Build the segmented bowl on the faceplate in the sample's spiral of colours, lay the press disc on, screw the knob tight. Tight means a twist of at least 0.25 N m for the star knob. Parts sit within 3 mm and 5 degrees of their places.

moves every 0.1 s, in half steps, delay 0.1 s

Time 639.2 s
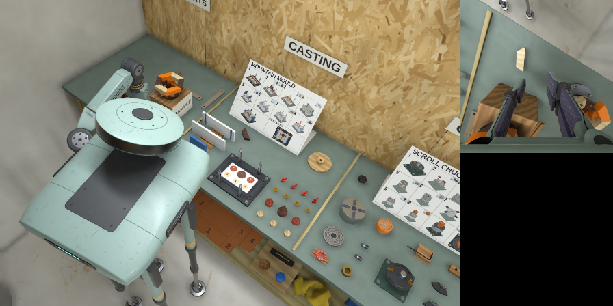C554 R413798522499600501402499522040e369764448

R545570463496516498500
R520564483499508498500e493526493
R509554495e494524494
R503540498e495520496
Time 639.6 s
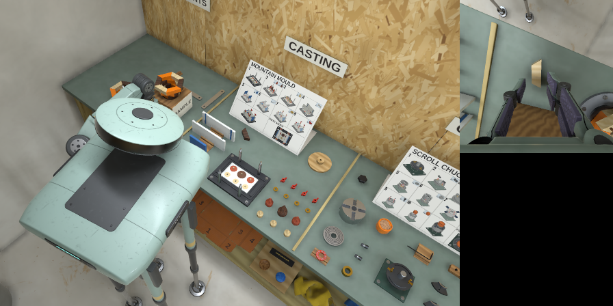C554 R419812517500600501405499530040e367770446

R500530500499500498500
R500518500
R500508500
hold
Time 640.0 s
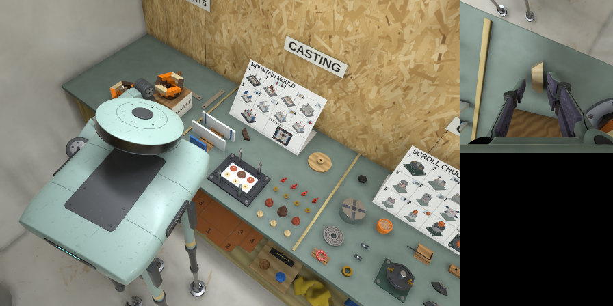C554 R419815517500600500405500530040e366773446

R500500500
hold
R500506500
R498514501
R498524501
R498530501
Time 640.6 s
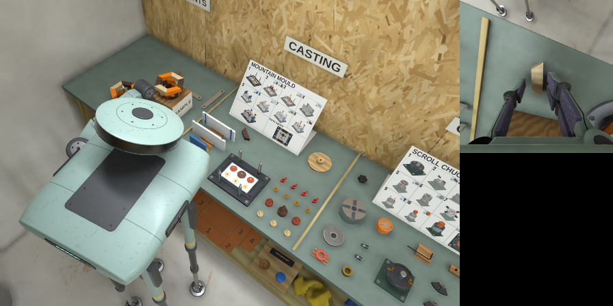C554 R419819518500600500405500530040e366774446

R498530501500500500495
R500522500
R500512500
hold
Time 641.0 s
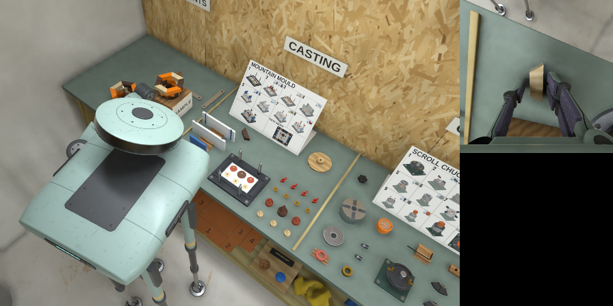C554 R419823518500600500405500530040e366777446

hold
R500500500500500500476
hold
R500502500
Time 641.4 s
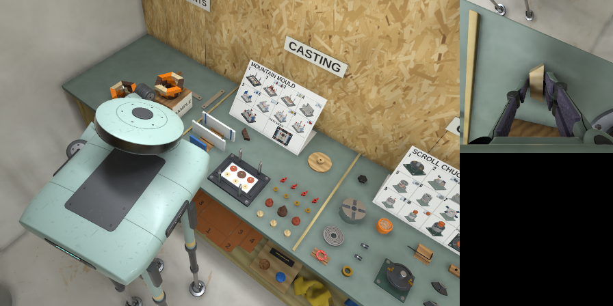C554 R419823518500600500405500530025e366777446

hold
hold
hold
hold
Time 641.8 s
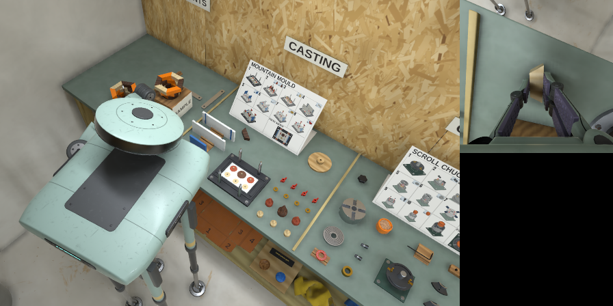C554 R419823518500600500405500530023e366777446

hold
R500488500
R500470500500498500500
R497438502500494500500
R494412506500486500500
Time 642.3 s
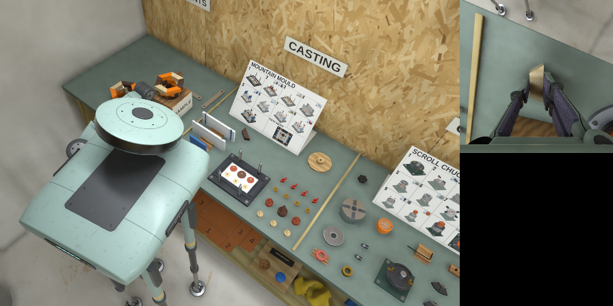C554 R418814518500600501404500527023e366774446

R487402517500466500500
R480406529500446500500
R474422535500432500500e522432510
R474438537500428500500e523436507
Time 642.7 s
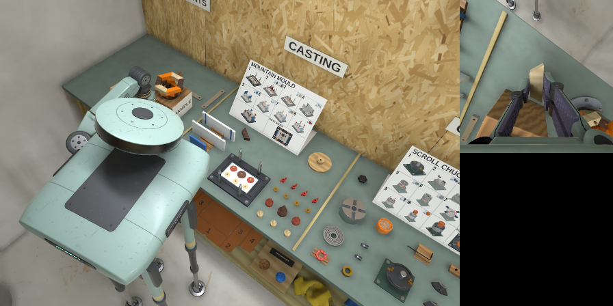C554 R415798523500600500400500495023e370761448

R474452537500428500500e521444508
R474458537500430500500e517464516
R473462536500428500500e513478520
R473468536501428502500e511490526
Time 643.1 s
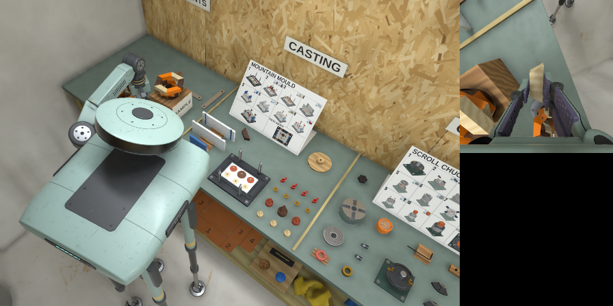C554 R409788531501600500419501442023e373753451

R473470536501428502500e509498530
R474474535500428500500e509500530
R474476535500430500500e509500530
R474476537501428502500e511500533
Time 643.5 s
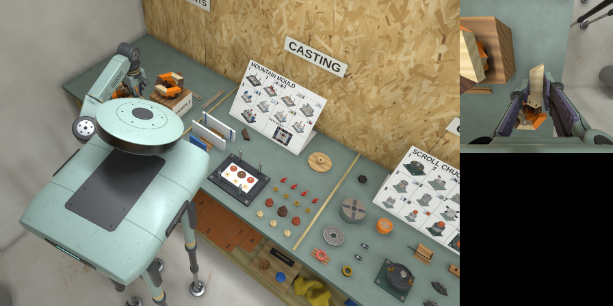C554 R403782538500600500458500409023e375752457

R474478537501428502500e512498530
R474482535500430500500e513496529
R474484535500430500500e513498529
R474486535501430502500e513496529
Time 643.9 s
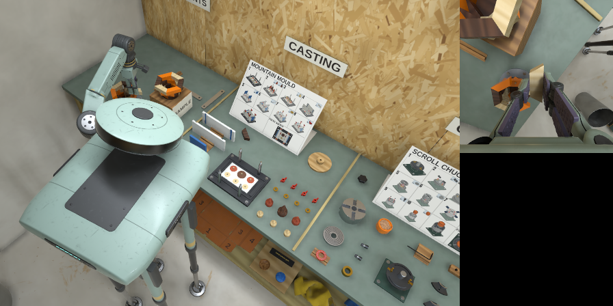C554 R399779545501600500501500400023e378752464

R475490536501430502500e513498529
R475494536500430500500e515498528
R473504536500430500500e514500527
R474512535501430502500e513498520
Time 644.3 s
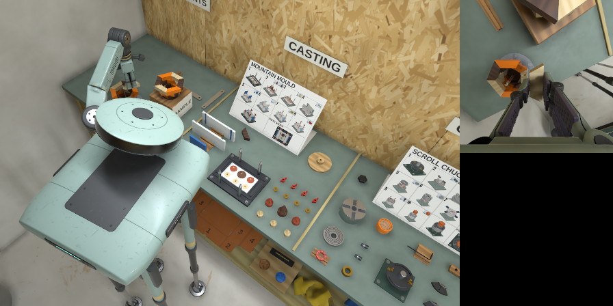C554 R393777552501600499550499413023e381751470

R477530531501438502500e506504513
R481544526501448502500
R487554517503468501500
R494556509502484499500
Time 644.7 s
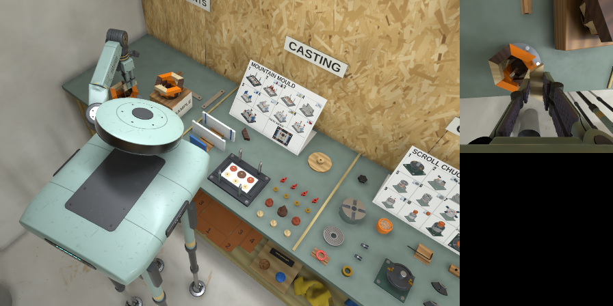C554 R389785558500600500577500437022e382754473

R499550503500494500500
R500542500
R500532500
R500522500
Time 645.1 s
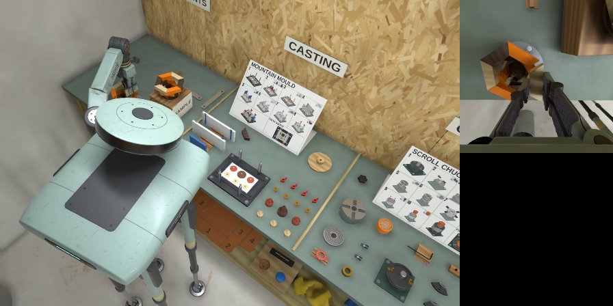C554 R389795558500600500579500439022e379758472

R500510500
hold
hold
hold
R500510500
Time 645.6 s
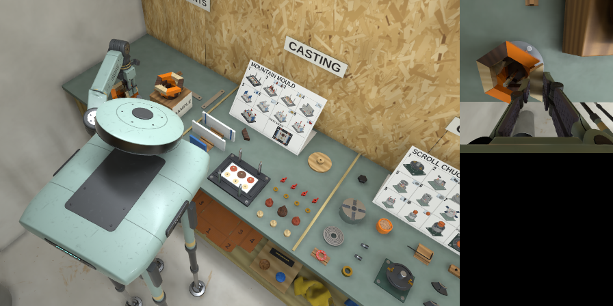C554 R389796558500600500579500439022e379758472

R500518500
R498524501
R497522502
R497520502
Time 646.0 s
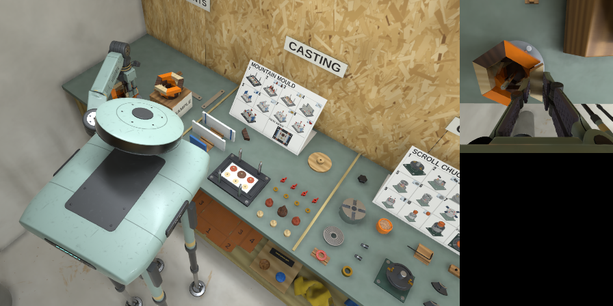C554 R389800558500600500579500439022e378760471

R497516502
R498514501
R500512500
R500508500
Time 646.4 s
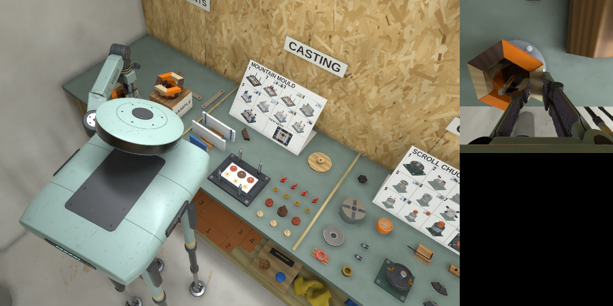C554 R388803559500600500579500439022e377762471

hold
hold
R500502500500502500510
R500502500500502500509
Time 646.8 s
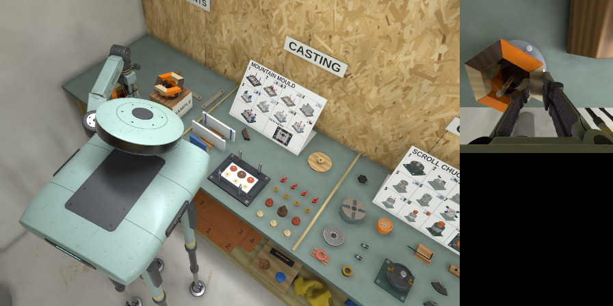C554 R388803559500600500579500439023e377762471

hold
hold
R500490500
R500472500
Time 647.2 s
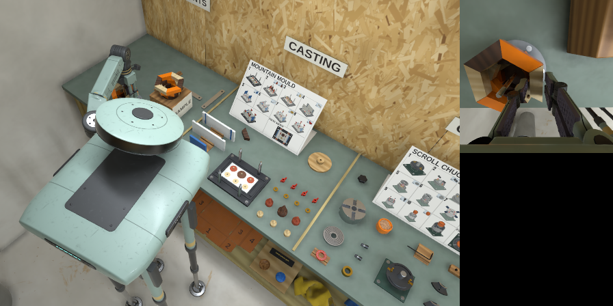C554 R388803559500600500579500438031e377762471

R503444501
R503418501
R518404496500496500509
R541408486500490500500
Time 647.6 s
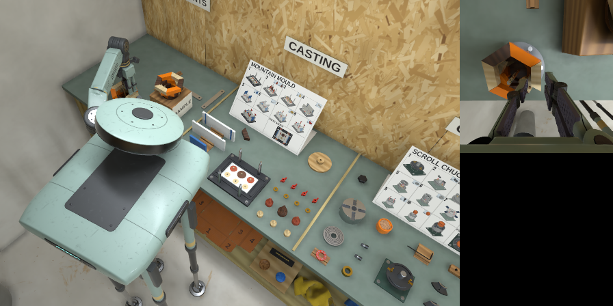C554 R391786558500600500580500440034e381755473

R576420479500486500500e517476508
R603442472500482500500e510496513
R621466467500478500500e508498514
R629480465499476498500e509498515
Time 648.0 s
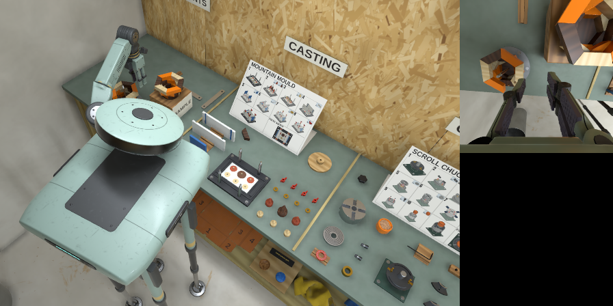C554 R409775553500600501586501449040e384751474

R635490463499474498500e514494519
R635500463499474498500e519498526
R635504463499474498500e523494530
R632508463499476498500e529498539
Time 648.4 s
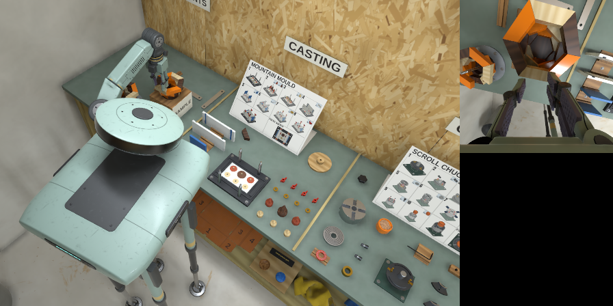C554 R436774546500600501594501466040e387750479

R632510463499476498500e536490539
R637512462499476498500e544484541
R632510466499474498500e551482544
R631510464499474498500e555490551
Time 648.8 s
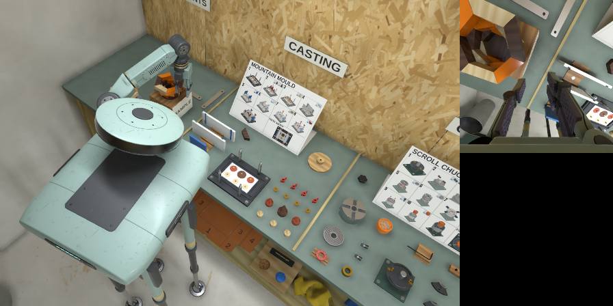C554 R466776537499600501599501485040e396747487

R632514463499476498500e562488551
R633516464499476498500e571480546
R629520465499476498500e576482542
R629522465501476497500e582500553
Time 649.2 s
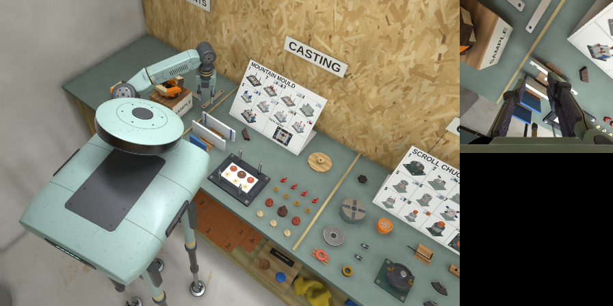C554 R490779531499600500600501500040e410743497

R629528465502476499500e590510557
R630532467501476497500e597520558
R624544465499476498500e597516546
R618556470499478498500e595526543
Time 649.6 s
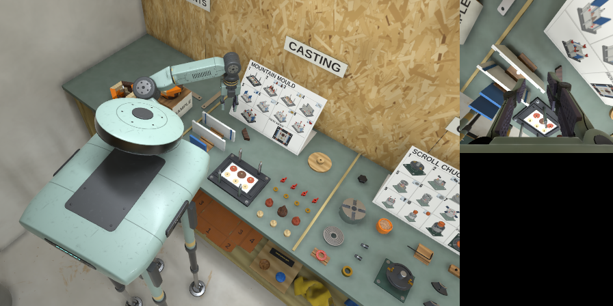C554 R516786523499600500599501517040e430746508

R597570475502482499500e577542541
R567588482501488497500e553552536
R534588491501492497500e521544522
R511576498
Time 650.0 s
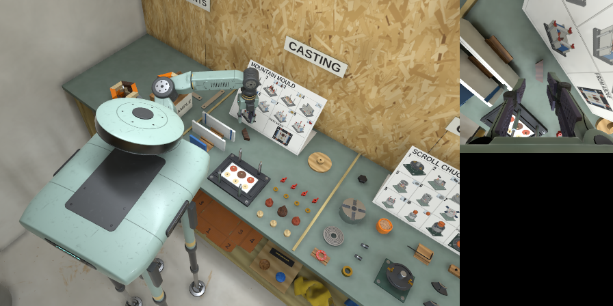C554 R531802519500600500596500526040e442754515

R503562501
R499552503
R498538501
R498528501
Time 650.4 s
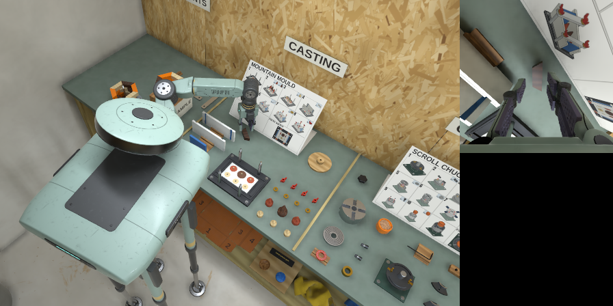C554 R532813519500600500596500527040e441759516

R500518500
R500508500
hold
hold
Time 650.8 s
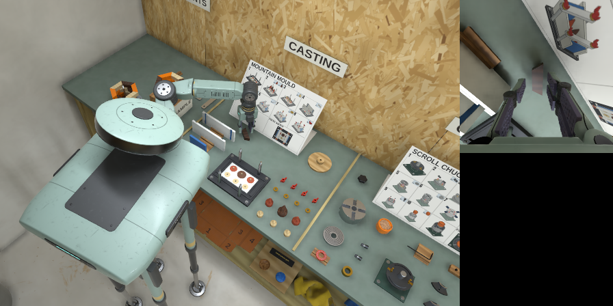C554 R531815519500600500596500527040e441760517

hold
R502508499
R505518497500502500500
R504530495
R503532498500502500495
